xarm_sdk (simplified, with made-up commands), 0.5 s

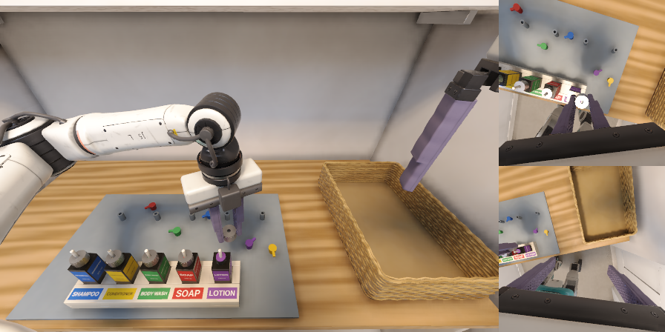R 405 -173 393, 0 0 -100, 0 -100 0, 128. L 370 156 193, 1 0 -100, 69 -72 1, 30. Base. Head 20 37. Camera 152 30 561, 75 27 -60, 34 -94 0
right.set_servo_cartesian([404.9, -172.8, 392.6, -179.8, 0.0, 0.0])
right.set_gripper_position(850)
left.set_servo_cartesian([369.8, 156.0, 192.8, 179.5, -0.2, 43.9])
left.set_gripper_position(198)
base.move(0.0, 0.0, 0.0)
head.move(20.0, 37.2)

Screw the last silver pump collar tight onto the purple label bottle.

right.set_servo_cartesian([404.9, -173.0, 392.5, -179.9, -0.1, 0.0])
left.set_servo_cartesian([338.7, 167.0, 188.5, 179.9, 0.1, 58.2])
left.set_gripper_position(141)
